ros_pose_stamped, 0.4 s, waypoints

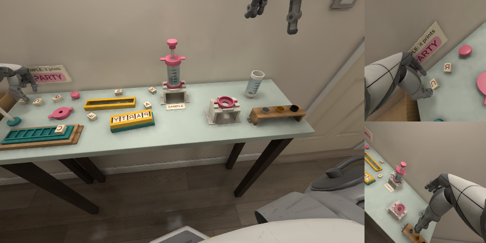R 439 -352 337, 0 0 -100, 100 0 0, 104, tips 9 -10 133, 25 112 135, 7 113 135, -11 113 131. L 802 354 59, 3 14 -99, -97 26 1, 26, tips 14 -22 134, 16 -81 135, 7 -47 80, -11 -43 71. Base. Camera 128 -28 448, 62 -24 -75, -35 -94 0
right_pose: {position: {x: 0.4391, y: -0.3520, z: 0.3370}, orientation: {x: -0.707, y: -0.707, z: 0.000, w: 0.001}}
right_gripper: {position: 0.1037}
right_thumb: {thumb_x: 0.0088, thumb_y: -0.0100, thumb_z: 0.1331}
right_index: {index_x: 0.0249, index_y: 0.1122, index_z: 0.1349}
right_middle: {middle_x: 0.0065, middle_y: 0.1127, middle_z: 0.1353}
right_ring: {ring_x: -0.0114, ring_y: 0.1131, ring_z: 0.1313}
left_pose: {position: {x: 0.8017, y: 0.3541, z: 0.0590}, orientation: {x: -0.606, y: 0.792, z: 0.048, w: 0.056}}
left_gripper: {position: 0.0259}
left_thumb: {thumb_x: 0.0138, thumb_y: -0.0216, thumb_z: 0.1340}
left_index: {index_x: 0.0165, index_y: -0.0805, index_z: 0.1351}
left_middle: {middle_x: 0.0067, middle_y: -0.0469, middle_z: 0.0798}
left_ring: {ring_x: -0.0109, ring_y: -0.0434, ring_z: 0.0710}
base: {forward: 0.0000, left: 0.0000, turn_left: 0.000}

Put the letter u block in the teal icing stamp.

right_pose: {position: {x: 0.4389, y: -0.3519, z: 0.3371}, orientation: {x: -0.707, y: -0.707, z: 0.001, w: 0.001}}
left_pose: {position: {x: 0.8021, y: 0.3548, z: 0.0204}, orientation: {x: -0.610, y: 0.789, z: 0.044, w: 0.060}}
left_gripper: {position: 0.0257}
left_thumb: {thumb_x: 0.0141, thumb_y: -0.0214, thumb_z: 0.1340}
left_middle: {middle_x: 0.0069, middle_y: -0.0472, middle_z: 0.0798}
left_ring: {ring_x: -0.0109, ring_y: -0.0436, ring_z: 0.0711}
base: {forward: 0.0001, left: 0.0000, turn_left: 0.000}
